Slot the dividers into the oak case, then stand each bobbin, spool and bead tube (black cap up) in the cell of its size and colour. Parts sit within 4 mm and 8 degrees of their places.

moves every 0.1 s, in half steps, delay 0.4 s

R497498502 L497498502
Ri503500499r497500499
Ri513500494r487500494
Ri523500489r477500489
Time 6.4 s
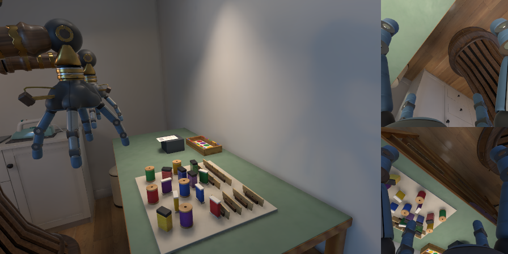C514 R425543378500600500466500594195t500390679i609500679m500609679r391500679e336481325 L385544481500600500534500406195t500610679i610500679m500390679r390500679e296471427

Ri526500486r474500486
Ri522500486r478500486
Ri516500488r484500488
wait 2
R499496503t500501500
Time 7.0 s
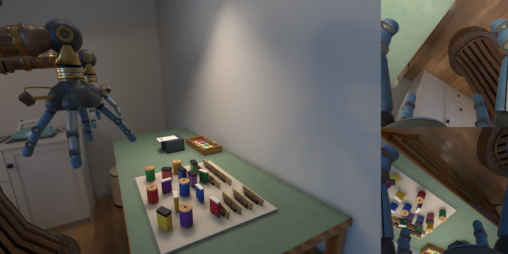C514 R425543379500600500466500594195t500390679i634500667m500609679r366500667e336481325 L385544481500600500534500406195t500610679i610500679m500390679r390500679e296471427

R510494508500506500500t500506500m500494500 L491498508
R522490516500512500500t500511500m500489500 L482498521
R539484532500522500500t500512500m500489500 L472496535
R554478544499530498500t500509500m500489500 L462494548
R566474550499532498500t500506500m500489500 L452492559e505492492
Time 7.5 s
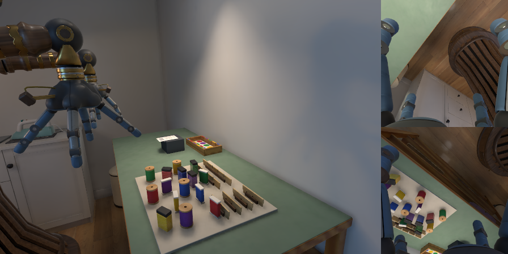C514 R426543379500600500467500594195t500391679i646500658m500609679r354500658e337481325 L385544481500600500534500406195t500610679i610500679m500390679r390500679e296471427

R569472551499534498500t500505500m500489500 L449492564e515480486
R570472550499536498500t500505500m500489500 L446492564e524474485
R570474550501536497500t500507500m500489500 L446492564e522484493
R571472552501536497500t500507500m500489500 L450492559e521492499
R571470552501536497500t500508500m500489500 L455494553e531482497
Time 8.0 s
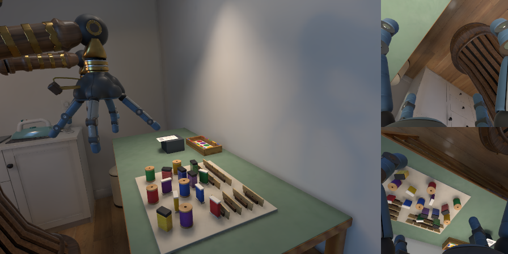C514 R440538389499600500491500600166t500406679i646500658m500591679r354500658e350482334 L376542493500600500534500406195t500610679i610500679m500390679r390500679e295472428

R570472553499536498500t500508500m500489500 L468496539e527484497
R570472550499536498500t500508500m500489500 L479496526e514496503
R570472550500536496500t500508500m500488500 L488498515
R570470550500536496500t500508500m500488500
R570472550501536497500t500508500m500488500
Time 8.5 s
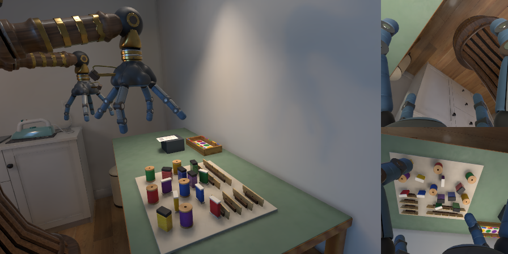C514 R462530404498600500530501595136t500418679i646500658m500574679r354500658e376474350 L363541509500600500534500406195t500610679i610500679m500390679r390500679e301467425

R570472550501536497500t500509500m500487500
R567472549500534496500t500511500m500487500e560446559
R561474544500530496500t500512500m500487500
R547478532501524497500t500512500m500487500 L496498500
R530484521501516497500t500513500m500487500
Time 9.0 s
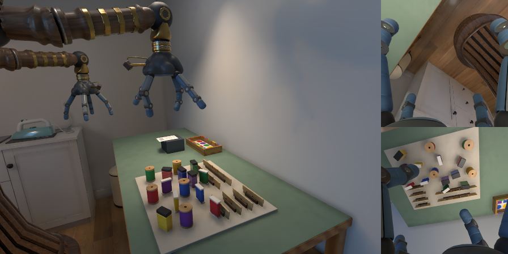C514 R481524417498600500558501581110t500429679i646500658m500558679r354500658e390465363 L361541511500600500534500406195t500610679i610500679m500390679r390500679e302467426

R513490509t500513499m500487499
Rt500513499m500486499
Rt500513500m500487500
R497498499t500511500m500488500
Rt500511500m500488500
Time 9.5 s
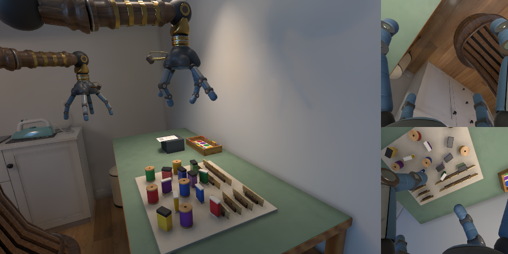C514 R494519427499600500575501566068t500450679i646500658m500538679r354500658e402453377 L361540511500600500534500406195t500610679i610500679m500390679r390500679e301467425

Rt500512500m500494499
Rt500512500m500494499 L496500505
R494496502t500512500
Rt500507500m500499500
Rt500506497i498500502m500488495r502500502
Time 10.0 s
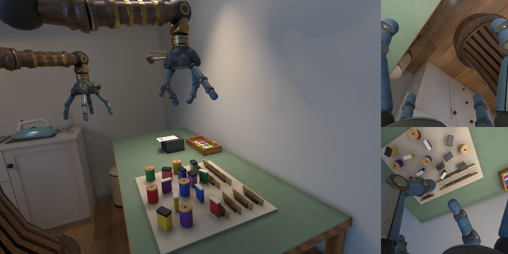C514 R494519427500600500575500566036t500466679i646500658m500522679r354500658e402453377 L361540511500600500534500406195t500610679i610500679m500390679r390500679e301467425

Rt500502500i500500499m500499500r500500499
Rt500503499m500496498
Rt500511495i498500502m500488492r502500502
R496496500t500502501i503500497m500503502r497500497
R492496495500502500500t500503498i503500497m500495498r497500497 B501500501
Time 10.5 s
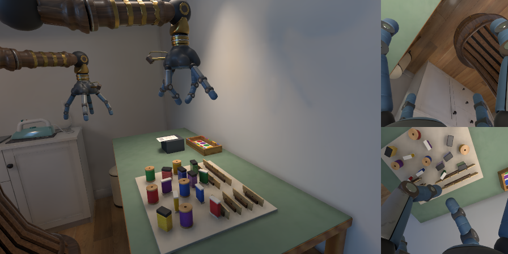C514 R494519427500600500575500566014t500480678i645500658m500514677r355500658e402454377 L361540511500600500534500406195t500610679i610500679m500390679r390500679e302467426

R491498489t500495504i504500496m500510506r496500496 B502500503
R490498485t500498502i505500496m500506503r495500496 B503500505
R488498482500502500500i505500496r495500496 L497500502 B504500506
R485498476500504500500i505500496r495500496 B506500507
R483496470 B507499508
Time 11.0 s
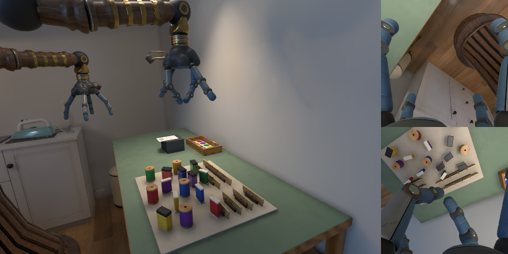C514 R494519426500600500575500566005t500485677i641500662m500510676r359500662e402454376 L361540512500600500534500406195t500610679i610500679m500390679r390500679e302467426

R481498467498504501500 B507499510
R480498461498506501500 B508500511
R475496457500506500500 B509500512
R472498454500504500500 B510500513
R473500451500504500500 B511500515
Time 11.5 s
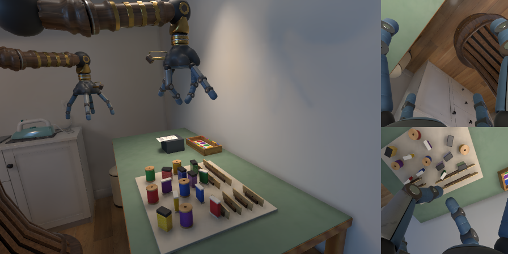C514 R494519426500600500575500566013t500483679i646500658m500516679r354500658e403457375 L362541515500600500537500407195t500610679i610500679m500390679r390500679e305467427

R471498447498506501500e478514462 B512499516
R470498443498508501500e476514459 B512499516
R470498439500508500500 B513500517
R466498436500508500500 B513500518
R464496437498506501500 B514499519
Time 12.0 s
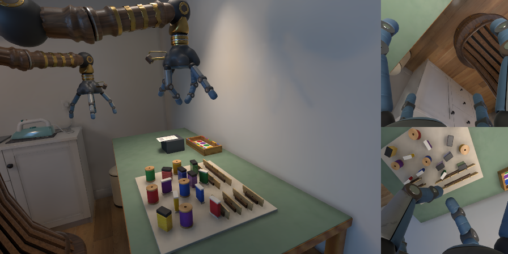C514 R494519426500600500575500566013t500483679i646500657m500517679r354500657e405464373 L363541522500600500542500409195t500610679i610500679m500390679r390500679e312468432

R462498434499506503500 B514499519
R466498432498508501500 B515500520
R464500430498508501500 B515500520
R463498431498508501500e462518463 B515499520
R462498430498508501500e461516461 B515499520
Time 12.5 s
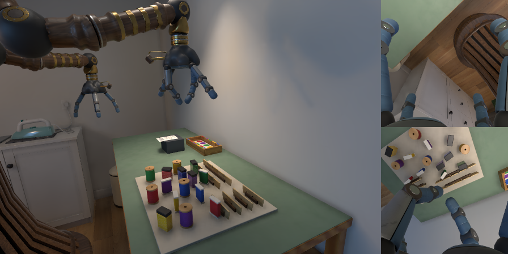C514 R494518426501600500575499566013t500483679i646500657m500517679r354500657e406470373 L364540530500600500548500412195t500610679i610500679m500390679r390500679e318468436

R462498430501508502500 B515500521
R462498430501508502500 B515500520
R463496431498508501500 B515499520
R464496430498508501500 B515499520
R466500432498508501500 B515500520
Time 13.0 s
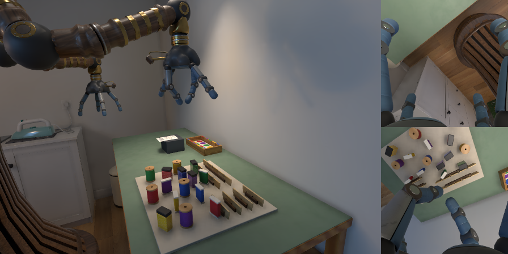C514 R494519426501600500575500566013t500483679i646500657m500517679r354500657e407477375 L365541540500600500554500416195t500610679i610500679m500390679r390500679e326467443

R467500433498508501500e463510469 B514500519
R464498437498508501500e468504461 B513499518
R467496438498508501500e468500458 B513499517
R468496440501506502500e471498459 B513500517
R471498445501506502500e472496461 B512500516
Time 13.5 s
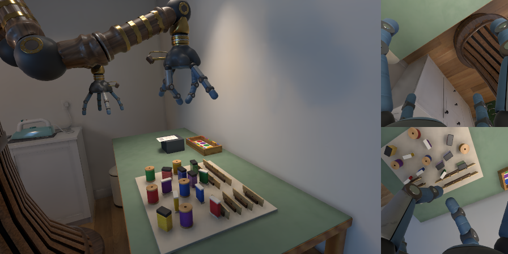C514 R494519427500600500575499566013t500483679i646500657m500517679r354500657e407483381 L365541550500600500561500421195t500610679i610500679m500390679r390500679e333468450

R472498449498506501500e473496465 B511499515
R474496452498506501500e475496469 B510499514
R476498456500506500500e477498472 B510500513
R477498457e479498475 B509500512
R479496464500504500500e481496479 B508500510
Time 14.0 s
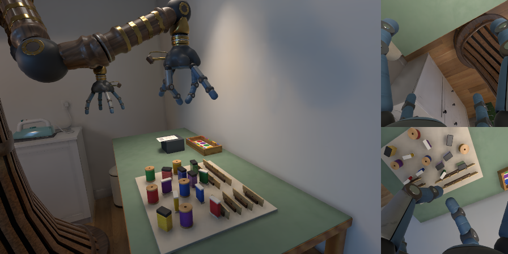C514 R494519427500600500575500566013t500483679i646500657m500517679r354500657e407485381 L364541559500600500566500425195t500610679i610500679m500390679r390500679e340467458

R482498469e485496481 B507500509
R484498472498504501500e490498485 B506500508
R486498478e492498488 B504499507
R489498483501502502500e493496490 B503499505
R491498487 B503500504
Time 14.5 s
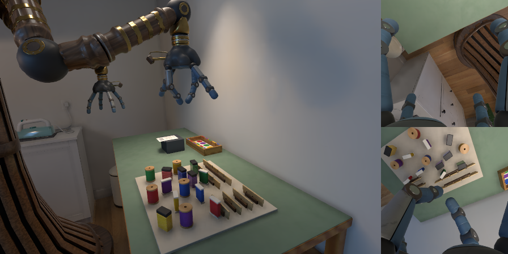C514 R494519427501600500575499566013t500483679i646500657m500517679r354500657e407485381 L363541564500600500569500428195t500610679i610500679m500390679r390500679e343467462

R492498491
hold
hold
R497496499
hold
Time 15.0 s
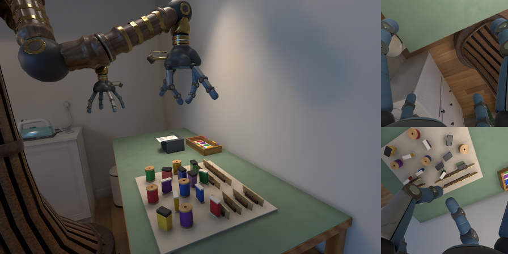C514 R495519427500600500575500566013t500483679i646500657m500517679r354500657e408485382 L363540567500600500571500429195t500610679i610500679m500390679r390500679e345467464

hold
hold
hold
R496498500
R496502500
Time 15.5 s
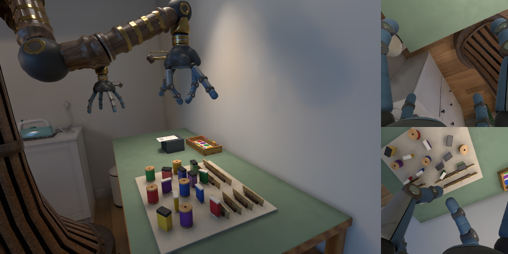C514 R494519427500600500575500566013t500483679i646500657m500517679r354500657e408485382 L363541567500600500571500429195t500610679i610500679m500390679r390500679e345468465

R497508499e504508500 L497498499e503506498
R497512499e504514500 Le504512500
R497516499e504518500 Le506516498
R497520499e504522500 Le506516498
R496524500e503526501 Le507520500
R496526500e503528501 L496496500e509522499
R497530499e504532500 Le509524499
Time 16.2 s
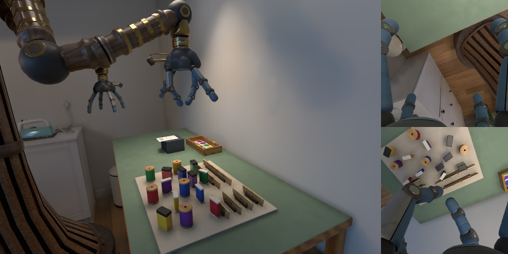C514 R494521427500600500575500566013t500483679i646500657m500517679r354500657e408487382 L363541567500600500571500429195t500610679i610500679m500390679r390500679e345469464

R497534499e504536500 Le510528501
R497536499e504538500 Le513530501
R496538500e504540500 Le513530501
R496538500e503540501 Le513532501
R497540499e503540501 Le511532502
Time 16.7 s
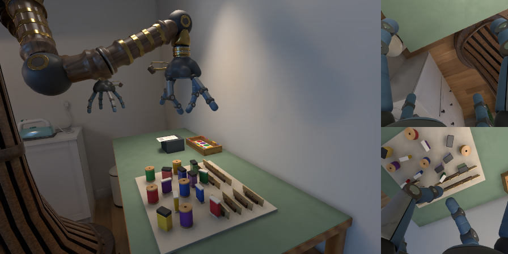C514 R494529427500600500575500566013t500483679i646500657m500517679r354500657e408494382 L362540567500600500571500429195t500610679i610500679m500390679r390500679e347475464

R497542499e503540501 Le512530504
R496542500e503540501 Le514528503
R497540502e503540501 Le514528503
R498538501e503538501 L498500501e515530505
R497538499e503538501 Le513530506
